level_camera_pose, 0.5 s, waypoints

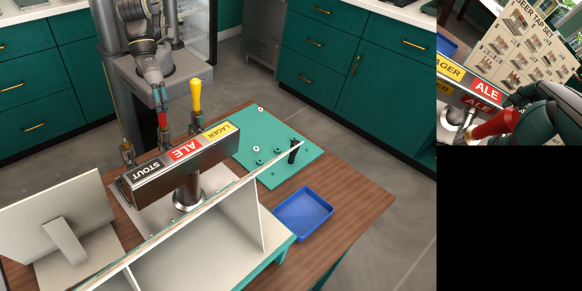R -138 448 598, 0 100 -1, 33 -1 -95, 43, tips 12 12 104, 20 67 105, 5 67 105. Base. Camera 747, 1 71 71, 100 -2 0
R465612400500600499533499405043t500500500i500500500m500500500 B500500500

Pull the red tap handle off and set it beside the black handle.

R466612399500600499533499405039t500504500i500497500m500497500
